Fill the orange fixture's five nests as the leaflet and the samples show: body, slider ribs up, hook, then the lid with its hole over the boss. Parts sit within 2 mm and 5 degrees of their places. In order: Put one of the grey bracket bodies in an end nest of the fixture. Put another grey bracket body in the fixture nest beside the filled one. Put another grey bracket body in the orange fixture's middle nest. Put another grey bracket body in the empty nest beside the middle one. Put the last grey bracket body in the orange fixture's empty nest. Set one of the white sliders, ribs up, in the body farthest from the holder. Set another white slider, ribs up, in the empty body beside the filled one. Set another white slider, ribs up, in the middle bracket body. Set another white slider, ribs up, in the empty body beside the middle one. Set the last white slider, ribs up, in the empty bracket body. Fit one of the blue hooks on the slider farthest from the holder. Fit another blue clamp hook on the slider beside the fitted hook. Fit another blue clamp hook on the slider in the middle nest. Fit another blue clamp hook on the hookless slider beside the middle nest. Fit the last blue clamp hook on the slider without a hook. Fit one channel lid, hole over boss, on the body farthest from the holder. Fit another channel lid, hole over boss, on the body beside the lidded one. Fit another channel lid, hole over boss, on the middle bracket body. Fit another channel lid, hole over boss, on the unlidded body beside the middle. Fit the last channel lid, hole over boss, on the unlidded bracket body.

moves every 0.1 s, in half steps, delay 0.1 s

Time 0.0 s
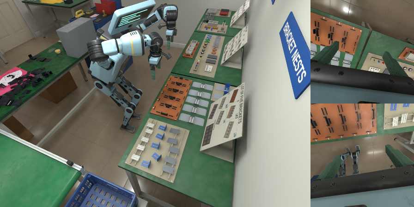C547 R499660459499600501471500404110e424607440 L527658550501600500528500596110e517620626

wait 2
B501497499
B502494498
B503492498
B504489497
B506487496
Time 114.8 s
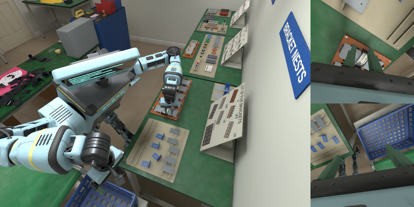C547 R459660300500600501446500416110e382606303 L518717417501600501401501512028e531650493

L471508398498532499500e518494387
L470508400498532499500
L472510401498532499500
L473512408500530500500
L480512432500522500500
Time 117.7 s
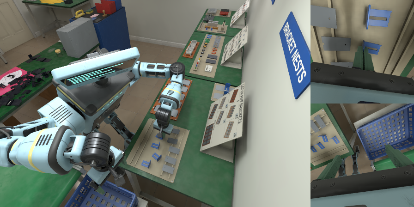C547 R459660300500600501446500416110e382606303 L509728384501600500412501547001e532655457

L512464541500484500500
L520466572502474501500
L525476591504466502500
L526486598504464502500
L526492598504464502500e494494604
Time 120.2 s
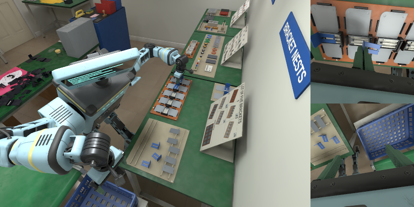C547 R459660300500600501446500416110e382606303 L544716508494599509456505411001e484667549

L511524531503488499500
L503516511
hold
hold
L500500500
hold
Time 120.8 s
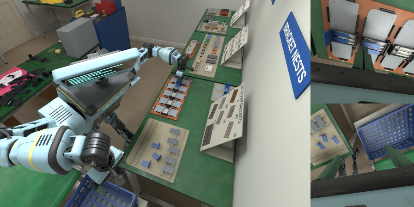C547 R459660300500600501446500416110e382606303 L546719514493599510463507407001e483667549

L500504500501500498500
L500508500
L500510500
L500510500
L500510500
L500510500
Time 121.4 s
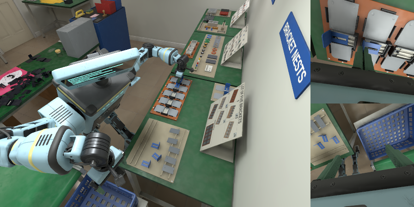C547 R459660300500600501446500416110e382606303 L546721514494599510463507407001e482667550

L500508500
hold
L502502501498500499500e495508502
L502502501494500494500
L499504502490500493500
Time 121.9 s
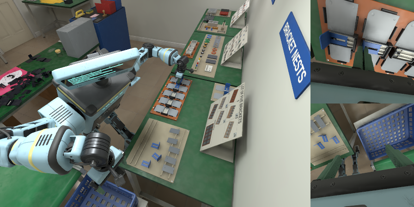C547 R459660300500600501446500416110e382606303 L546723514495599509463507407001e481668550

L497508501490500490500
L497508501491500491500
hold
L500500500498500499500
hold
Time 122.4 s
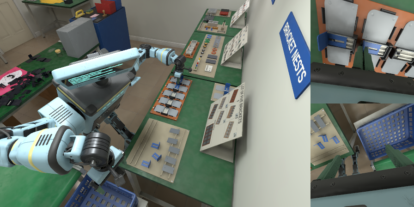C547 R459660300500600501446500416110e382606303 L546724515501600502463503407001e477670551

hold
L500500500500500500513
hold
hold
hold
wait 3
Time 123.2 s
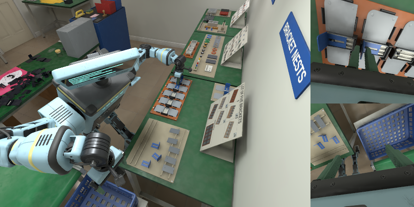C547 R459660300500600501446500416110e382606303 L546724515501600502463502407014e477670551

hold
L500484500
L499464497
L495438484500506500500e508498498
L490420465500512500514e517502493
L481438435499520502500
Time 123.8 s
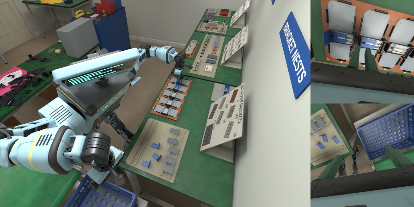C547 R459660300500600501446500416110e382606303 L544712511501600502459502409021e478670551

L474470410499526502500
L467498398501530503500
L466506395500532500500
L466510395499532502500
L466508395499532502500
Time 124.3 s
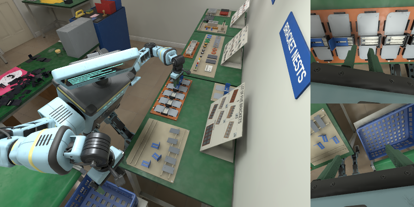C547 R459660300500600501446500416110e382606303 L536709484501600502436502423028e490664546

L466508395499532502500
L467510393499532502500
L467510393497532501500
Re500502500 L466508395497532501500e576470427
L468508396500532500500
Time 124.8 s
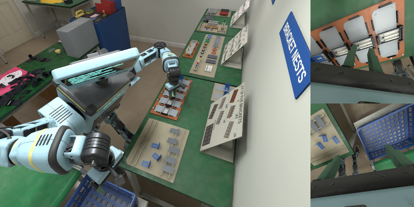C547 R459660300499600501446500416110e382606303 L528712458501600501417502444028e506659535

L470506397500532500500
L468508396499530502500
L470510397497530501500
L471510395498532499500e550482388
L471508395498532499500e540480381
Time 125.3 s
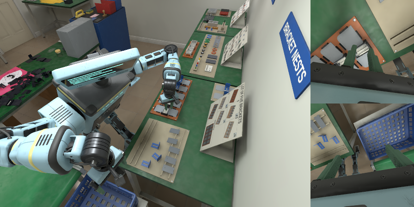C547 R459660300500600501446500416110e382606303 L519715426501600501404502474028e528651502

L469508394500532500500e532488378
L469510394499532502500e523498383
L471508393497532501500e513500384
L471508395498532499500e503500386
L470508392498532499500e494502385
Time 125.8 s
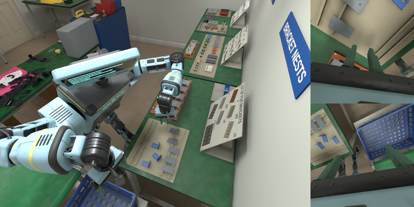C547 R459660300499600501446500416110e382606303 L511717400501600501400501501028e533649476

L471510393498532499500
L471512395498532499500
L472514405498530499500
L480512428498520499500
L488510455498512499500
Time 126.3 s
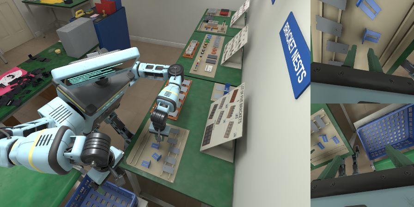C547 R459660300499600501446500416110e382606303 L502720371502600500405501530028e528652443

L495508479
L501502494499502502500
L502500501
hold
L500502500
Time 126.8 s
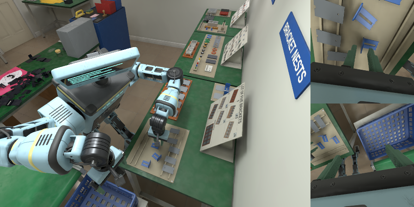C547 R459660300500600501446500416110e382606303 L501721368501600500405501533028e527653441

L500514500
L499528502501502498500
L501530503
L500524500
L500516500
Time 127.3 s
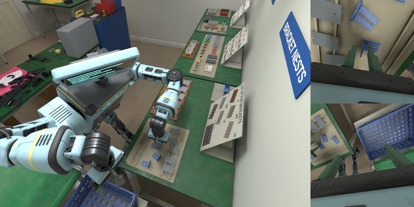C547 R459660300500600501446500416110e382606303 L501726368502600500406501533028e527656440

L500510500
hold
hold
L500500500500500500472
hold
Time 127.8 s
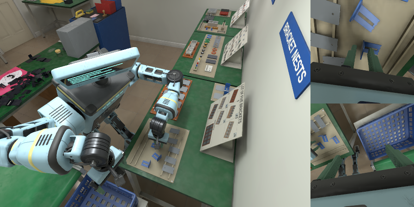C547 R459660300500600501446500416110e382606303 L501728368502600500406501533028e527657440

hold
hold
hold
hold
L501484503e501482503
L503470511500496500500
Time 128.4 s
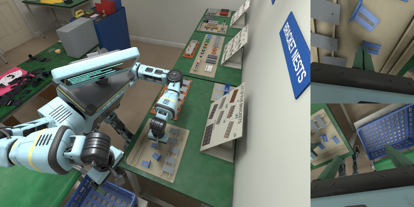C547 R459660300500600501446500416110e382606303 L501728368502600500406501533001e527657440

L510464540500484500500
L521466571501474503500
L526478594503468504500
L527490601504466502500
L527498601504464502500
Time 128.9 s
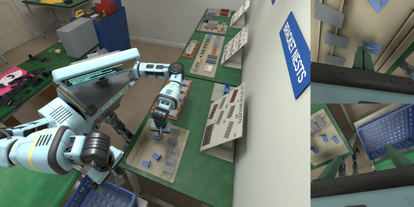C547 R459660300500600501446500416110e382606303 L506720385500600501401500514001e532651460

Re500500500 L529498602504464502500e507494604
L528496604504464500500e501490603
L526496603504464500500
L527496601504464502500
L530496600504464502500
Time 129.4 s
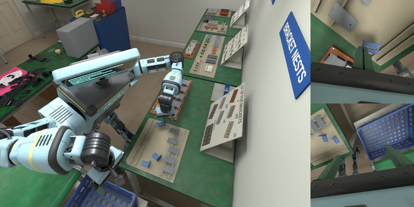C547 R459660300500600501446500416110e382607303 L513719410499600503401500483001e533650483

L529498602504464500500
L529498602504464500500e460504603
L529496602504464500500
L528496599504464500500
L528498599504464500500
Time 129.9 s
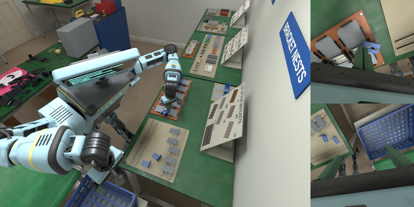C547 R459660300500600501446500416110e382606303 L522718441497600505415500448001e520654518

L530498600504464500500
L530496600507464499500
L531496601507464499500
L531498601505464498500
L530500600505466498500
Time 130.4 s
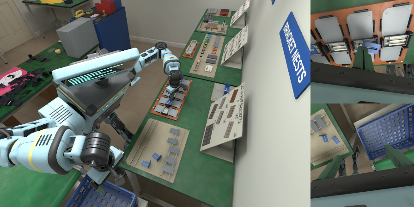C547 R459660300500600501446500416110e382606303 L530717469495600508438503422001e502661538

L531502599505466498500
L528508590505468498500
Re500500500 L519512565504478497500e464518519
L511514538503486499500
L508510515
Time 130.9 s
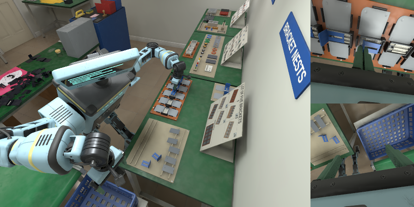C547 R459660300500600501446500416110e382606303 L537719492494599510461506408001e490665546

hold
L500500500501500498500
hold
hold
L501502498
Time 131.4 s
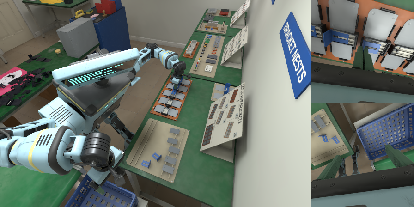C547 R459660300500600501446500416110e382606303 L537720493494599510462507408001e489665546

L501506498
L500510500
L500510500499500502500
L500508500
L500506500
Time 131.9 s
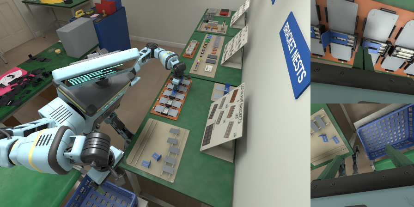C547 R459660300500600501446500416110e382606303 L537722493493599510462507408001e490665546

L501504498
L501502498498500499500
L500502500494500494500
L499504502491500491500
L498506504490498490500
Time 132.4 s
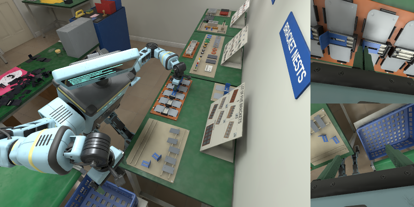C547 R459660300500600501446500416110e382606303 L537723493496600507462505407001e487666547

L497508501490500493500
L498504499493500496500
hold
L500500500
hold
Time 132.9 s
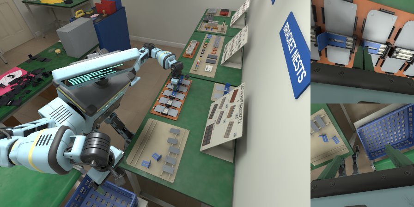C547 R459660300500600501446500416110e382606303 L537724493500600501463501407001e483667549

L500500500500500500513
L500500500
hold
hold
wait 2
L500486500
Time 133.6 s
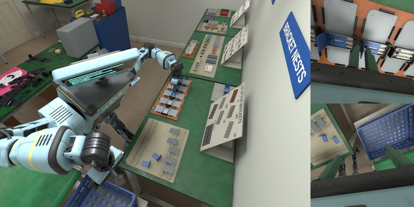C547 R459660300500600501446500416110e382606303 L537724493500600501463501407014e483667549

L498466495500502500500
L495444479500510500500
L491430459500518500514
L483442434502526501500
L478466415502532501500
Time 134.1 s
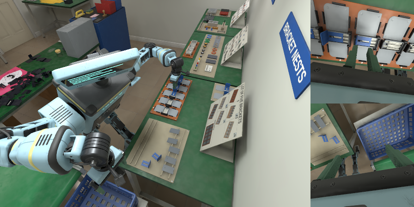C547 R459660300500600501446500416110e382606303 L536711487501600501455501411029e486666548

L476488405500536500500
L476500405499536502500
L475506407499536502500
Re500500500 L475508407499536502500e569470440
L475510404499538502500e569466433
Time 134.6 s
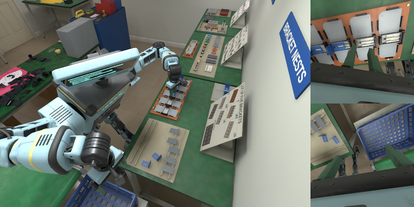C547 R459660300499600501446500416110e382606303 L529709461500600502428501431028e504659536

L476508405498536499500e565468422
L475508407498536499500e560472419
L477508408497536501500
L477508403499536502500
L478508406500536500500
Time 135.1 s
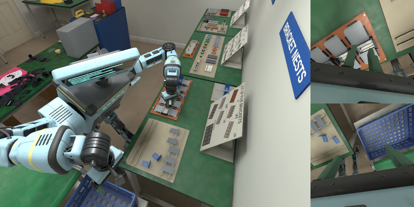C547 R459660300500600501446500416110e382606303 L522712435500600501408501460028e522651515

L476508405498538499500
L478510406497538501500e529490397
L479508404497536501500e522490393
L479508404498536499500e515494397
L477508403498536499500
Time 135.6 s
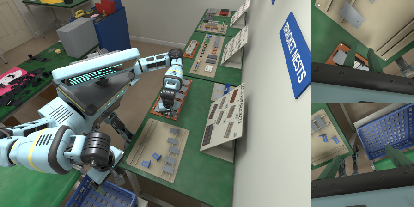C547 R459660300500600501446500416110e382606303 L516714408501600501400501494028e532648486

L476510405500536500500
L479508404498536499500
L479508404498538499500
L479508404498538499500e482502404
L477510403498536499500
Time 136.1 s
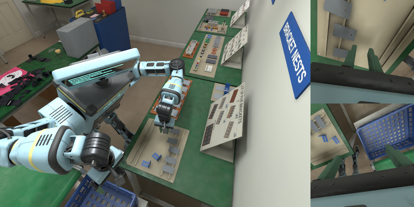C547 R459660300500600501446500416110e382606303 L510716382501600501404500529028e532650459

L478508402498536499500
L477512403500536500500
L479510404498536499500
L481512414498534499500
L487510436498524499500
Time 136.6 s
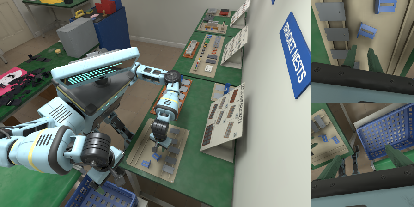C547 R459660300499600501446500416110e382605303 L503719356501600501419500559028e523653433

L492510459498514499500
L499506481498508499500
hold
hold
hold
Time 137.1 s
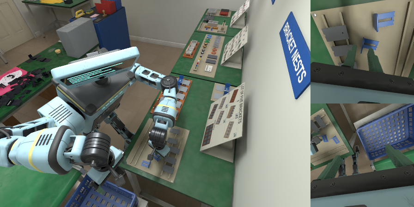C547 R459660300500600501446500416110e382605303 L501721349501600500426501567028e518655424

Re499510502 L500514500
L500528500
L499530502
L500520500
L499518502
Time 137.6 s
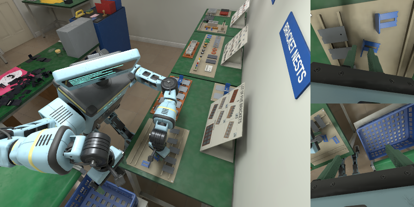C547 R459660300500600501446500416110e382607303 L501726349501600500426501567028e518659424

L500512500
hold
hold
L500500500500500500472
hold
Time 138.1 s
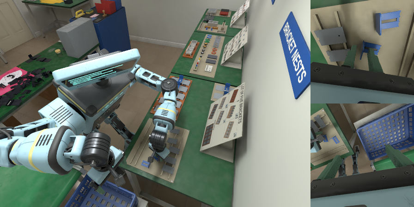C547 R459660300500600501446500416110e382607303 L501728349501600500426501567026e518660424

hold
hold
hold
hold
L501484503500498500500
L503468511500496500500
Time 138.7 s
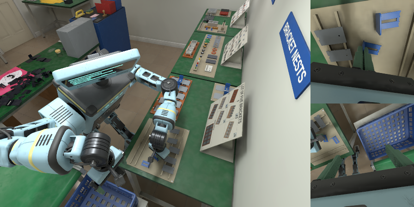C547 R459660300500600501446500416110e382607303 L501728349501600500426501567001e518660424

L509462537500484500500
L514470567502470501500
L518482580502464501500
L518492585504462502500
L517496586504462502500
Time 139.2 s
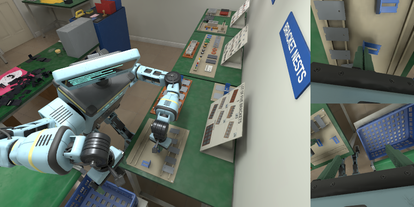C547 R459660300500600501446500416110e382607303 L504720361501600501414501552001e525655435

L517498586504462502500
L518498587504462502500e523490579
L519498586504460502500e518488580
L518496585504462502500e513488580
L518496585504462500500e511494581
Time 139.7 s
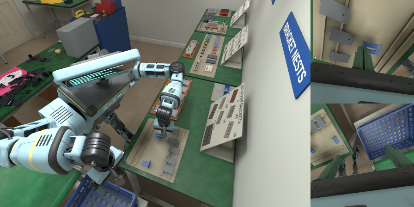C547 R459660300500600501446500416110e382606303 L509719384499600503402499518001e532652457

L517500586504462500500e507502583
L518496585504462500500e502496585
L519494583503462499500
L518500585504462500500
L517498582504462500500
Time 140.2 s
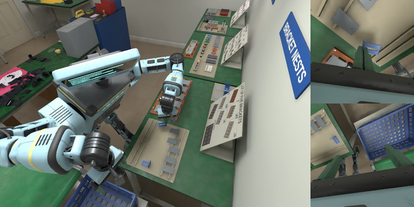C547 R459660300500600501446500416110e382606303 L515718407498600504402499481001e533651480

L519496583504462500500
L519496583504462500500
L518498585504462500500e473504588
L517498582503464499500e466506584
L519498583504462497500e462510582
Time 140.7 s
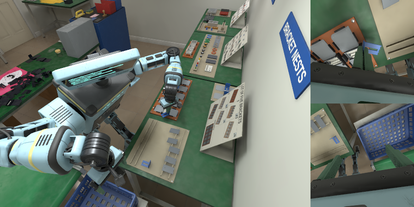C547 R459660300500600501446500416110e382606303 L520718433496600506417500445001e525653509

L519498583505462498500e459514580
L519498583505462498500e454516575
L519498583505462498500e449518573
L518498580505464498500e448520567
L519502579504464497500e446520562
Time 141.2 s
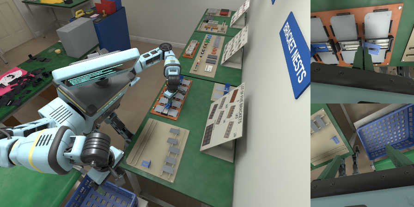C547 R459660300500600501446500416110e382606303 L525717454495600508439504421001e515657526

L517506573504466497500
L512512557503474499500
L509516534503484499500
L505512516
hold
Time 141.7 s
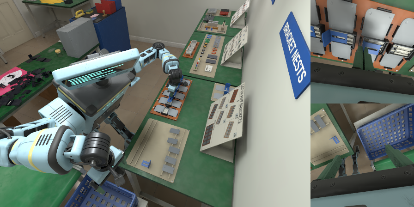C547 R459660300500600501446500416110e382607303 L529719471494599509462507408001e503661538

hold
hold
L501502498
L501508498
L498512499
L498512499499498502500
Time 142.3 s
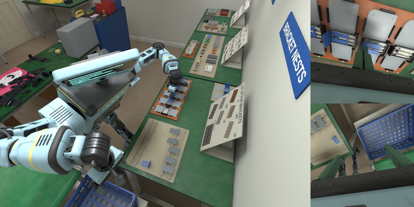C547 R459660300500600501446500416110e382607303 L529721471495599510462507408001e503662538

L500510500
L501508498
hold
L503502499
L502502501498500499500
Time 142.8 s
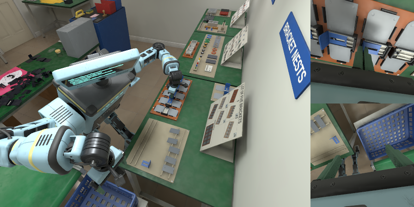C547 R459660300500600501446500416110e382607303 L529723471494599509463506407001e503662538

L500504500494500494500
L497506501491500491500
L496508503489500492500
L496506503490500493500
hold
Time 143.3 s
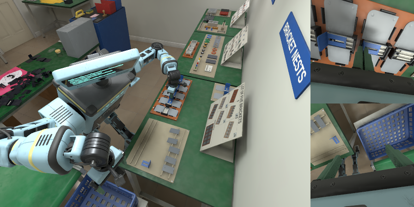C547 R459660300500600501446500416110e382607303 L529725471499600504463503407001e499663541

L500500500498500499500
hold
hold
L500500500500500500513
hold
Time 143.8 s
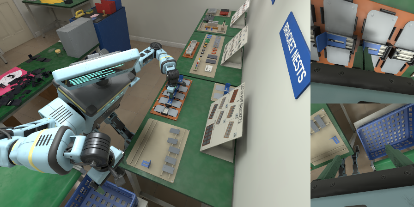C547 R459660300500600501446500416110e382607303 L529725471501600501463501407004e497663542

hold
hold
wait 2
R495500502 L501484498
R486500504500498500500 L500464496500502500500
R482500504498498499500 L494438485500506500500
